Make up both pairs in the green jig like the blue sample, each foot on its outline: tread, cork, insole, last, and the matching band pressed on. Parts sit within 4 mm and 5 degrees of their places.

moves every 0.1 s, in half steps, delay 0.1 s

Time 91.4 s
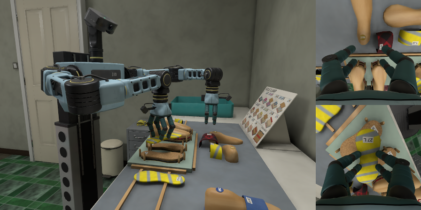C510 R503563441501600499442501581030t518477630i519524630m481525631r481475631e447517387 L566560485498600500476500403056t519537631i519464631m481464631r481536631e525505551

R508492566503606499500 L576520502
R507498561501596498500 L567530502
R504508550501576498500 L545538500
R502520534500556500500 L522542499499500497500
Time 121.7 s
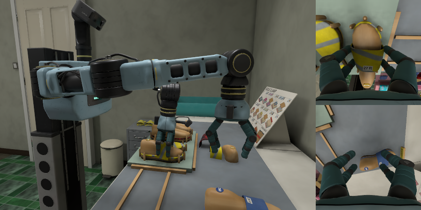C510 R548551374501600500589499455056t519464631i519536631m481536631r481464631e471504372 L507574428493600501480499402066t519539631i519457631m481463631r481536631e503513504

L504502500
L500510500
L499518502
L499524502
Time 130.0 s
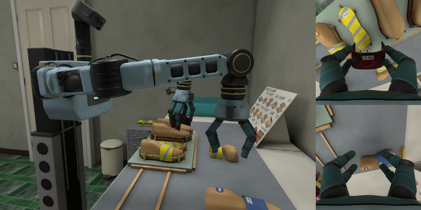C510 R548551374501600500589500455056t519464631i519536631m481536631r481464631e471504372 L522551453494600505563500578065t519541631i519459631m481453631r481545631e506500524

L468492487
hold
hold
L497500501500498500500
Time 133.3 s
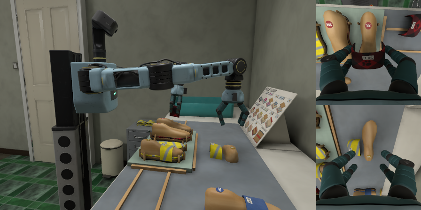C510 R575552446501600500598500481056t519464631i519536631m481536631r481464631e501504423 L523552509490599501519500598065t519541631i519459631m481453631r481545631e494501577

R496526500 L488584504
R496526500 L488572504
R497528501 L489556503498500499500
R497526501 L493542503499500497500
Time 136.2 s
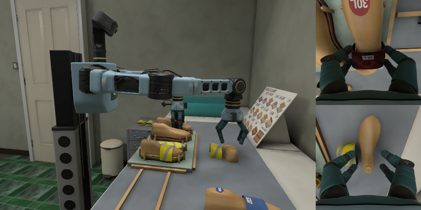C510 R575570445501600500598499481056t519464631i519536631m481536631r481464631e501512423 L527572508502600499528500596065t519541630i519459631m481453631r481545631e494509578

R494522499499500502500 L497504501
R492544497 L497508501502500501500
R492564497499498502500 L497510501
R494566499 Lt500483498i500526496m500528497r500472497
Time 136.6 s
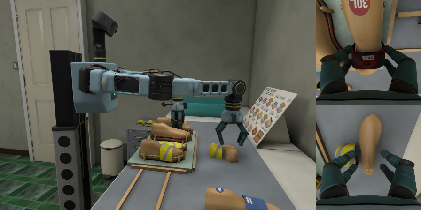C510 R575573445500600500598500481056t519464631i519536631m481536631r481464631e501514423 L527573508502600499528500596065t519541630i519459631m481453631r481545631e494509578

R496560500 Lt500494500i500509500m500510500r500491500
R498562499t500505500i500494500m500494500r500505502 L500502500t500501500i500499500m500499500r500501500
R504506498500500500500t500512501i500488500m500488500r500510503 L506504499500500500500t500503500i500497500m500497500r500503500
R507504497500500500500i500488500m500488500 L507504497t500505500i500496500m500495500r500505500
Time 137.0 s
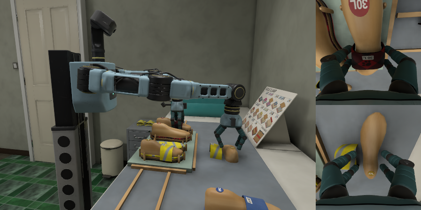C510 R573576445497600500598503482051t519468630i519535631m481536631r481469628e502515427 L526573509503600499527500596067t519541630i519458632m481452631r481546631e494510577

Rt500509501i500488500m500496500r500508503 L508502495500500500500t500508500i500494500m500495500r500505500
Rt500497500i500498499m500497499r500497501 Lt500506500r500502500
Rt500501500i500493499m500492499r500501501 Lt500503500m500501500r500499500
Rt500502500 L494496501i500499500m500504500
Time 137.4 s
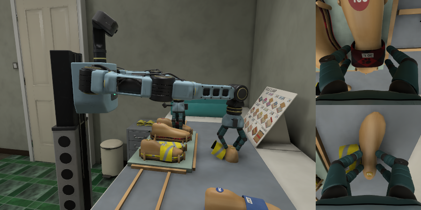C510 R575577445495600500598505482027t519480630i519523631m481527631r481481629e502515428 L528574508502600499527500596080t519549631i519452632m481447631r481550631e494510578

Rt500507498i500490497m500488497r500508498
Rt500505499m500489497r500508498
Ri500495498
R498498499i500498500m500491498
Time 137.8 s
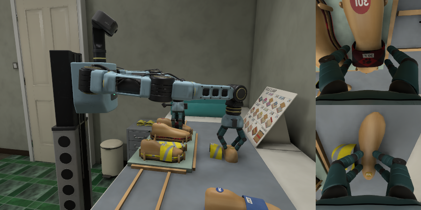C510 R575577445497600500598503482016t519483629i519515629m481523631r481479630e502515426 L528573508502600499527500596081t519549630i519451632m481450631r481549631e494510578

R501498491
R507500481t500496502i500506503m500498501r500501501
R513500471
R518502467i500506502m500499501r500502501
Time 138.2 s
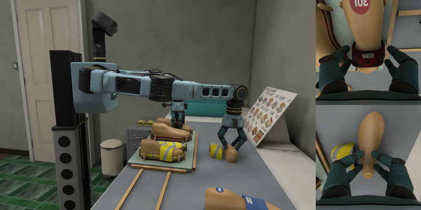C510 R575576444497600500598503482015t519483630i519514629m481520631r481478631e502515427 L527573508503600499527500596081t519549630i519451632m481450631r481549631e494510578

R513502471r500504500 Lm500501500
R506502478t500490500i500511500m500509500r500496500e506496567
R500500486t500485500i500515500m500517500r500489499e501496552
R503496492498500496500m500517499r500488499e500498519
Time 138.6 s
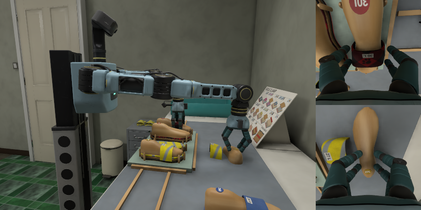C510 R578576439496600501598504482026t519478631i519521631m481522632r481474632e503514437 L527573508502600499527500596081t519549630i519451632m481451631r481549631e494510578

R504490498498502492500m500509499r500490498e496496446
R497484498497502489500m500502500r500497500e490496395 Lm500501500
R487488499i500502500m500499500r500501500
Lm500502500
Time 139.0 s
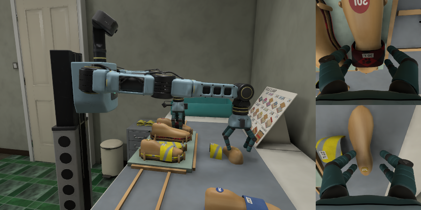C510 R580575438500600499598500481052t519466631i519533631m481536631r481463631e503514433 L528573508502600499527500596081t519549630i519451632m481451631r481549631e494509578

R492496502501500498500 Lm500501500
hold
hold
R489510507501486498500t500499500i500502500m500501500r500499500 L497486501
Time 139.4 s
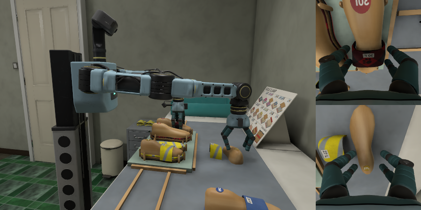C510 R579574438502600500598498481053t519465631i519534631m481535631r481465631e502513426 L528573508502600499527500596081t519549630i519451632m481451631r481549631e494509578

R483522513501472498500 L497472501
R484532511501474498500 L497454501
R489534507500484500500 L496442502
R498528503 L497434505500504500500
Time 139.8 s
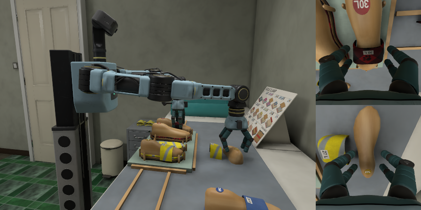C510 R578577439503600500600497492055t519465631i519536631m481536631r481465631e501515423 L528570508503600499527500596081t519549630i519451632m481451631r481549631e494508578

R503522502 L495432511500510500500
R506518501 L492440521500518500500
R506514501t500506500i500494500m500494500r500506500 L488448530500528500500t500504500i500495499m500495500r500505500
R504510500i500488500m500488500r500501500 L485462540502536501500
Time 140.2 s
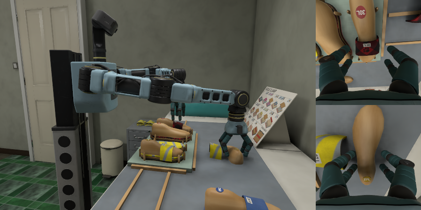C510 R578582440502600500600498494055t519464631i519536631m481536631r481464631e502517427 L527559509503600499532500595081t519549630i519451632m481451631r481549631e493503580

R500506500t499500500i500488500m500488500r500500499 L484472544502544501500
Rt500497500i500488500m500488500r500498500 L484484549501546503500i500498500
Rt500509498i500491497m500491497r500514497 L483492551501548503500
Rt500519496i500482493m500480493r500527494 L481500549502548501500
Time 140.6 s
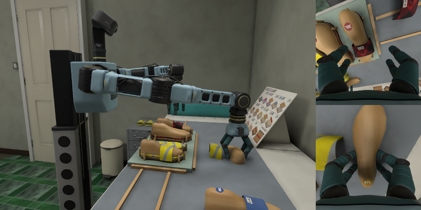C510 R579584440502600500600498495043t518466631i519525631m481526632r481465631e502517430 L525554516502600499552500585089t519553631i519447631m481447631r481553631e491501586

R494496501t500525493i500474488m500473487r500537488 L481504549502548501500
R493478500i500472488m500470487r500534489 L481506549502548501500
R487456502500506500500t500520494i500471487m500469486r500532489 L481508549502548501500
R469426504500518500500 L481510549500548500500
